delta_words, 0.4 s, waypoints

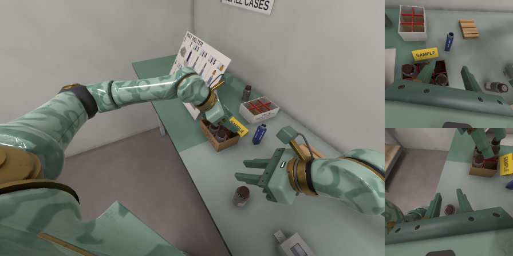R 135 364 195, -54 71 45, 63 -1 77, 37. L 133 367 380, 70 71 8, 11 0 -99, 63. Base. Camera 1363, 0 73 69, 100 0 0

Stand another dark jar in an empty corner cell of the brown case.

R right 0 tipaway 0 L down 1 away 1 tipaway 0 B516519526
